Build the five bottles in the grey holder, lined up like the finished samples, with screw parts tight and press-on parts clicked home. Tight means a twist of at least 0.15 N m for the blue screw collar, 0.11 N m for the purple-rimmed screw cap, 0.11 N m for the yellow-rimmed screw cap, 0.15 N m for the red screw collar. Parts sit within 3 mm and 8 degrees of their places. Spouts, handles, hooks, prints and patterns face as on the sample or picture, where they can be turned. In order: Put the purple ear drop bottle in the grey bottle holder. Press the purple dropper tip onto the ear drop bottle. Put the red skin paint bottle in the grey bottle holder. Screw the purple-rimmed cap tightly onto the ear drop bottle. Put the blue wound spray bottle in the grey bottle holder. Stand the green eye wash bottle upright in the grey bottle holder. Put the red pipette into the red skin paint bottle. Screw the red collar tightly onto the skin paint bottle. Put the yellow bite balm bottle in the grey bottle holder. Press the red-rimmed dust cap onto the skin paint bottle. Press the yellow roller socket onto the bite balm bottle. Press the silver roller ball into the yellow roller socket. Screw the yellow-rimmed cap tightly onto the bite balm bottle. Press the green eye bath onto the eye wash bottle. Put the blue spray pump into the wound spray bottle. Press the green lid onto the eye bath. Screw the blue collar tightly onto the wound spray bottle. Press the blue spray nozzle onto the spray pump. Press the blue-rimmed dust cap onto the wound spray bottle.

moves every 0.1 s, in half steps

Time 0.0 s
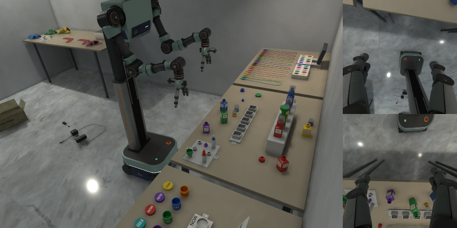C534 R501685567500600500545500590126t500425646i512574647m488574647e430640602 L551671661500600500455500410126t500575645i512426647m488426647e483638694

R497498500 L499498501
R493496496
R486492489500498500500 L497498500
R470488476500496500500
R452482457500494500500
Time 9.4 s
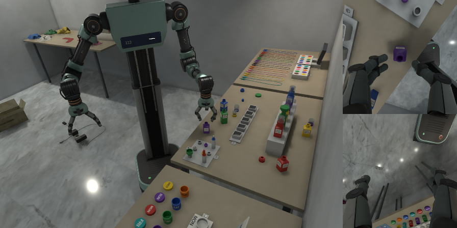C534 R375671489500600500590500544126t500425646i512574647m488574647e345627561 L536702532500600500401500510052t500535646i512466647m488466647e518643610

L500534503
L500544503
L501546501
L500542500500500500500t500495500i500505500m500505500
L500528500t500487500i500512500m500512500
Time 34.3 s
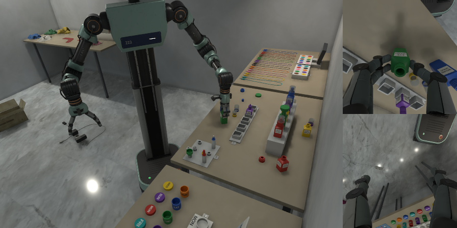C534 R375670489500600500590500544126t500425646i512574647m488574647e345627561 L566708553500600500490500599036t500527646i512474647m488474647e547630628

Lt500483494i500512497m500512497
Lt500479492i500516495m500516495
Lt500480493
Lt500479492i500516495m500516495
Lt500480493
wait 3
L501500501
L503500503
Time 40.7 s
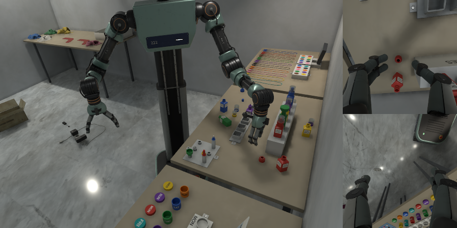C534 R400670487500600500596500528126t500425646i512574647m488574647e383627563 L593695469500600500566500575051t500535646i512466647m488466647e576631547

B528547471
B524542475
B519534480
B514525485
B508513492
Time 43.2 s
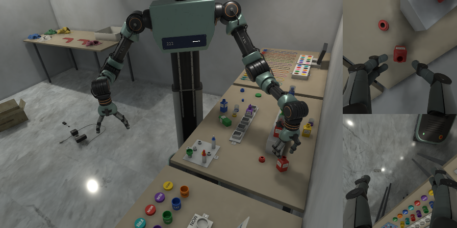C534 R413671483500600500598500519126t500425646i512574647m488574647e403627561 L617699449500600500597500526051t500535646i512466647m488466647e600627525

L500498503
hold
hold
L500506503
L501516501501500501500
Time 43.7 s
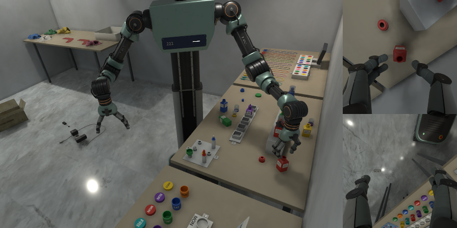C534 R413671483500600500598500519126t500425646i512574647m488574647e403627561 L617699449500600500597500526051t500535646i512466647m488466647e600627526

L501530501
L500542503
L499544501
L499538501t500495500i500504500m500504500
L501526501t500488500i500512500m500512500
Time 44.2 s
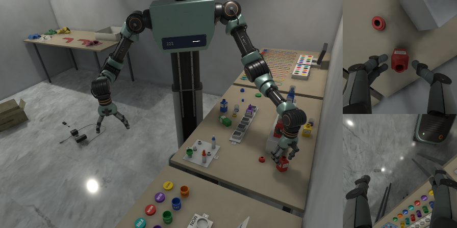C534 R413671483500600500598500519126t500425646i512574647m488574647e403627561 L617710449500600501597500525050t500534646i512467647m488467647e598625521

L500514503t500488500i500512500m500512500
L500506503t500496499i500503499m500503499
Lt500490497i500507498m500506498
Lt500482493i500513496m500512496
Lt500478492i500517495m500516496
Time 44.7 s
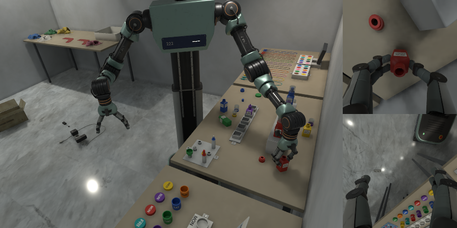C534 R413671483500600500598500519126t500425646i512574647m488574647e403627561 L617712449500600501597500525033t500525645i512475646m488474646e597625520

Lt500480492
Lt500480493i500517495m500517496
hold
hold
L500486503
L497472506500498500500
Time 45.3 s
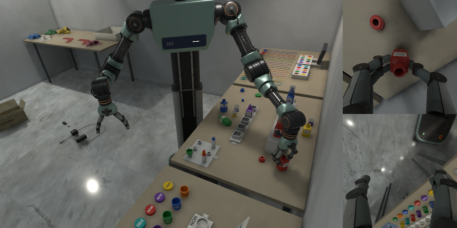C534 R413671483500600500598500519126t500425646i512574647m488574647e403627561 L617710449500600501597500525032t500524645i512475646m488475646e597625521

L482460521500492500500
L465454541500484500500
L448460561500476500500
L432472573500470500500
L426484582500466500500
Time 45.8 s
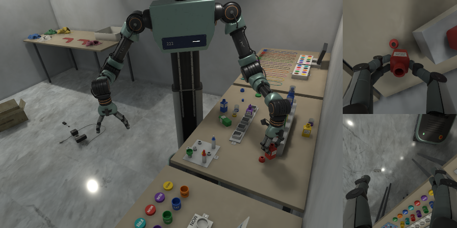C534 R413670483500600500598500519126t500425646i512574647m488574647e403627561 L606702460500600500591500541032t500524645i512475646m488475646e598635539

L426488585500464500500
L432492590501462501500
L439492595500462503500
L447492597499464501500
L453492603500464500500
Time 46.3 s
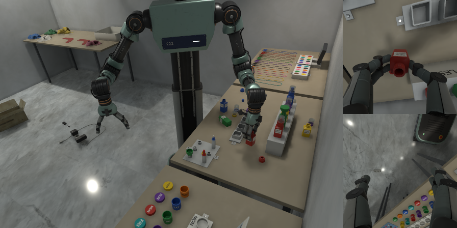C534 R413671483500600500598500519126t500425646i512574647m488574647e403627561 L587699487500600499570501572032t500524645i512475646m488475646e592641565

L460492602501468501500
L466494602501470501500
L473500589501478501500
L477506576500484500500
L484510552500492500500
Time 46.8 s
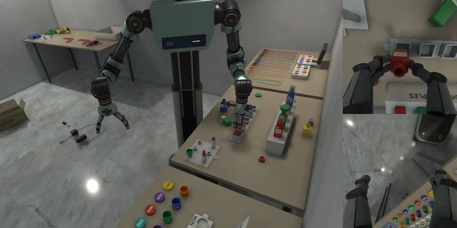C534 R413671483500600500598500519126t500425646i512574647m488574647e403627561 L579699511500600499552501585032t500524645i512475646m488475646e587639588

L491514528
L497510511
L501504504
L501500501
hold
hold
